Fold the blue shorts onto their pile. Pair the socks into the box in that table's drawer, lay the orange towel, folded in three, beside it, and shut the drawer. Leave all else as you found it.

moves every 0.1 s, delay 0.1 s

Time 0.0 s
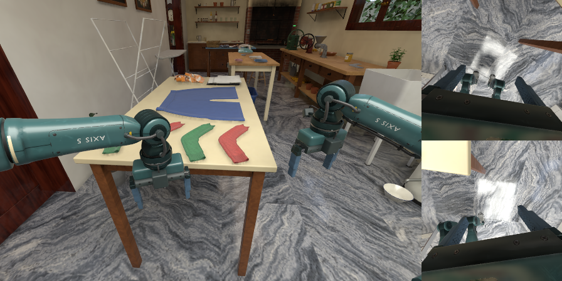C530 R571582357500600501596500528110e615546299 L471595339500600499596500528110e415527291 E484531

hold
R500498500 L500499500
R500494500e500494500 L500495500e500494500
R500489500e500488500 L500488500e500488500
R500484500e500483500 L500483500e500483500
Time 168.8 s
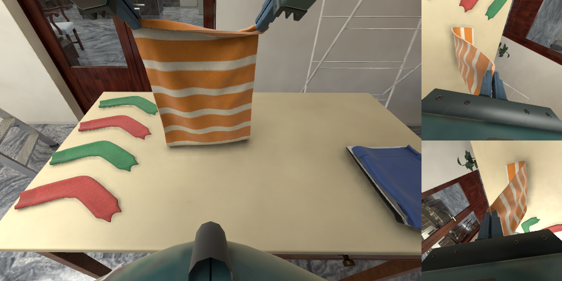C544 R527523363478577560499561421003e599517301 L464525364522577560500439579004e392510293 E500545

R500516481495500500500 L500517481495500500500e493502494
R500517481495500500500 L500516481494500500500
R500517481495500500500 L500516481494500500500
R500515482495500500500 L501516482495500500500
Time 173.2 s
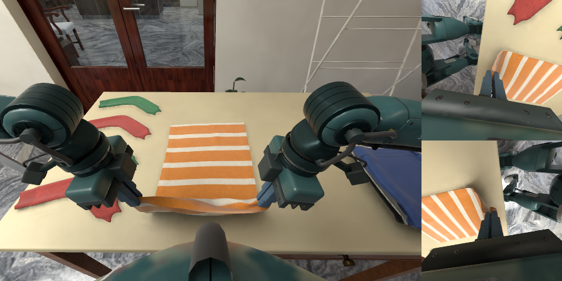C544 R526584300478598500499500400003e613541293 L464585300522598500500500600004e378530282 E500545

hold
R501503497497500500500 L500504497497500500500
R501508494495500500500 L501508494495500500500
R502512490492500500500 L502512490492500500500
R503514487489500500500 L502515487489500500500
R503515485488500500500 L502516485488500500500
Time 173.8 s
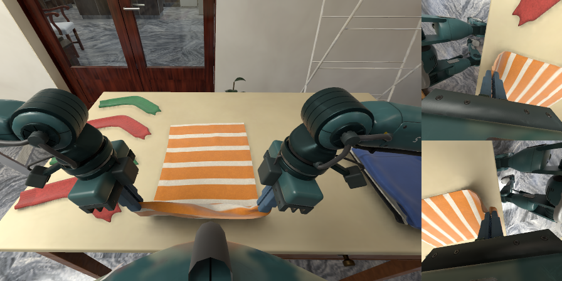C544 R527587297478597492499492400003e613544292 L464589297522597491500509600004e379532284 E500545

R502515484488500499500 L502515485488500500500
R502514484489499499500 L501514484489500500500
R501512484489499500500 L501512484489500500500
R501510483488500500500 L501510483488501500500
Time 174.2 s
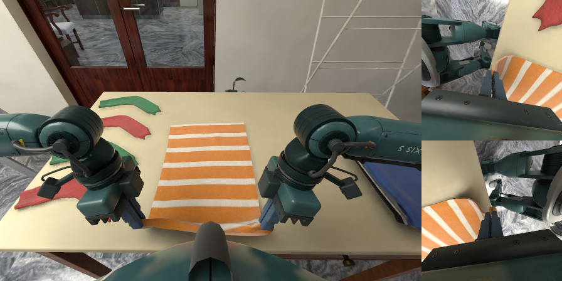C544 R528594290479595476500475403003e614549291 L465595290522594475500525597004e380536286 E500545

R501509483488500500500 L501509483488501500500
R500508483489500500500 L500509482488500500500
R500507481488500500500 L500508482488500500500
R500507480488500500500 L500507481488500500500e500506501
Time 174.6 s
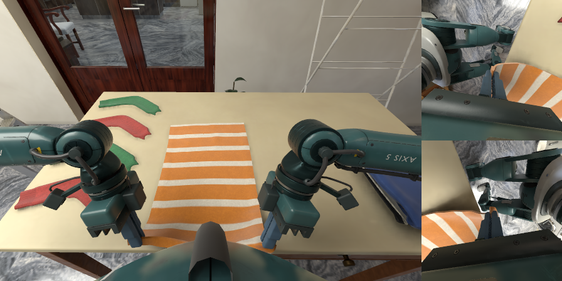C544 R528598283478589460500459409003e614553290 L465599283521589459501542591004e381540287 E500545

R501506480488500500500 L500507481488500500500e500504501
R500505480488500500500 L500506479488500500500
R500505480489500500500 L500505480489500500500
R500504483491500500500 L500503483491500500500
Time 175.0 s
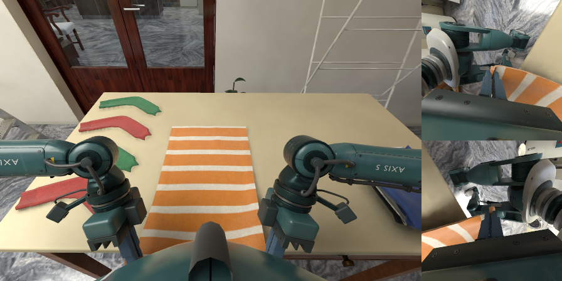C544 R528601274478581445500444417003e613557288 L465603274521581445501556583004e382543287 E500545

R500501488493500500500 L500501488493500500500
R500500493 L500501493
L500501498498500500500
hold
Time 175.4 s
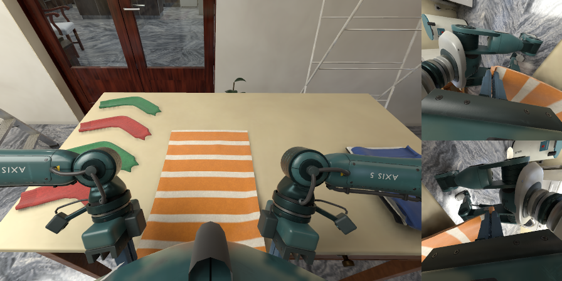C544 R528602270478576439500437422003e613558288 L465604270521576439501563578004e382544287 E500545

hold
hold
R500500499 L500500499
R501500494498500500500 L500500494499500500500
R501500489 L501500488498499500500
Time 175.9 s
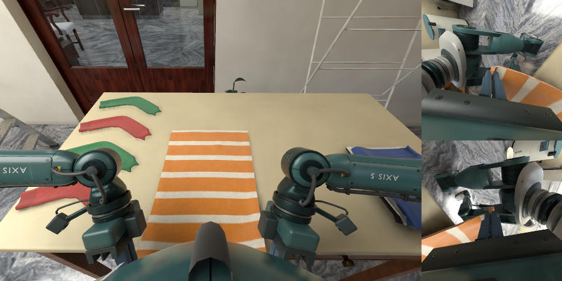C544 R528602269478576438500437423003e614558287 L465604269521575438501563577004e382545287 E500545

R501500488498500500500 L501499488
R501498492498500500500 L501498492
R500493501500501500500 L500493501500500500500
R500487510502500500500 L500487509502500500500
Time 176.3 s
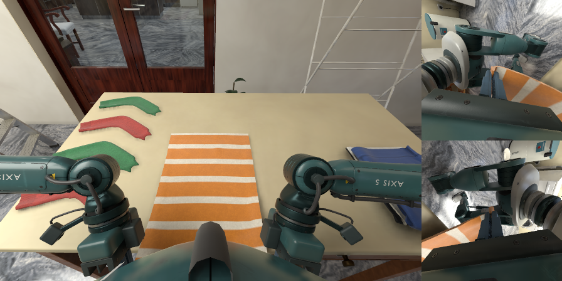C544 R528601266478575437499436423003e614558286 L465602266522575437500564577004e381545286 E500545

R500483516503500500500 L500483516503500500500
R500482520503500500500 L500481519503500500500
R500484521504500500500 L500483521503500500500
R500486522504500500500 L500486522504500500500
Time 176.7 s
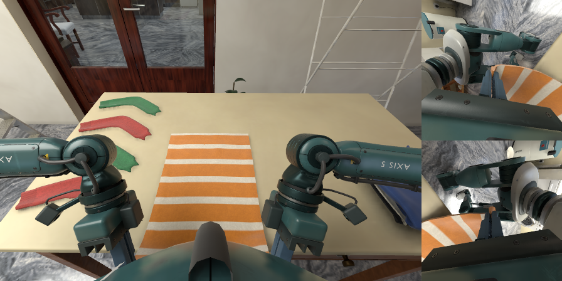C544 R528593274478578442499440420003e614554289 L465595274522578441500560580004e381540287 E500545

R500490521503500500500 L500490521
R500495521502500500500 L500494521502500500500
R500497522502500500500 L500496521502500500500e504493506
R500497522502500500500e495494507 L499497522503500500500
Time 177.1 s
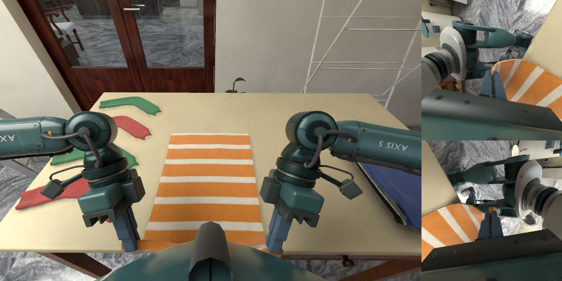C544 R528590283477580445499443418003e613552291 L465591283522580444500557582004e383538289 E500545

R500497522502500499500 L500497523503500500500
R500497523503500500500 L500497523
R500498523503500500500 L500498523502500500500
R500499523 L500498523503500500500
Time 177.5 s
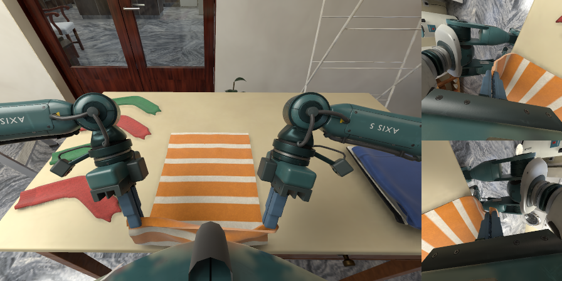C544 R528588291478582447499445416003e611549293 L465590292522582446500555584004e384536291 E500545

R499500522502500500500 L500499522503500500500
R500502521 L499501521
R500504521 L499503521501500500500
R500506522 L500506522
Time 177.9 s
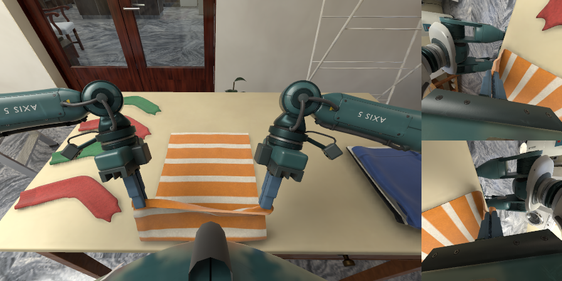C544 R528589302478583448499447415003e608549296 L465590302522583449501553585004e387536294 E500545

R500509521 L500508521
R500511520 L500510521
R500513520 L500512521
R500513519 L500513520
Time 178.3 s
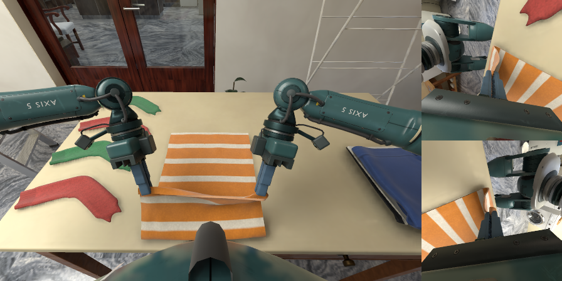C544 R528593311478583448499447415003e604551299 L466594311522583449501553585004e391538298 E500545

R500513519 L500513518
R500514518 L500513518e510503508
R500515517500500500500 L499514517500500500500e510503508
R500515516499500500500 L500515516499500500500
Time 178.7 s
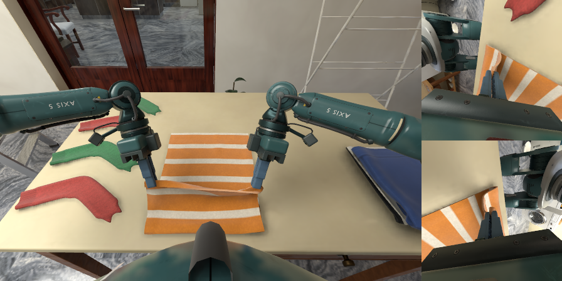C544 R528599319478583448499447415003e600553301 L466600319522583448501553585004e395541301 E500545

R501516515498500499500 L500516516498500500500
R500516514498500500500 L500516515498500500500
R500518514498500500500 L500518514498500500500
R500518513498500500500 L499518513498500501500
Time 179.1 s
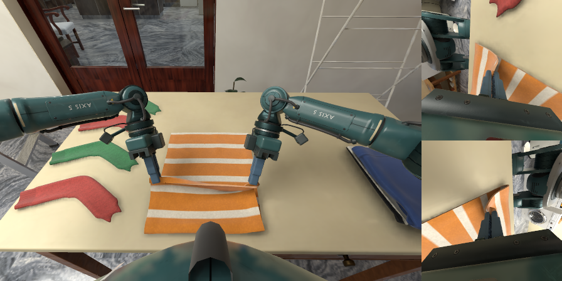C544 R529605325478581445499444417003e596556303 L466607325522581445501556583004e401544304 E500545

R501516510498500500500 L499515510498500501500
R500512507498500500500 L500511507499500500500
L500506504
hold
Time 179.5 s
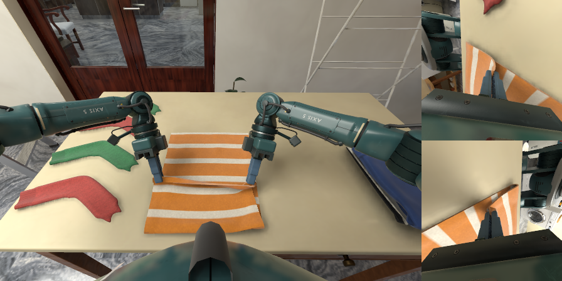C544 R529610328478579443500441419003e592558304 L466612328522580444501558582004e404547306 E500545

R501500500
hold
L500500500499500500500
hold
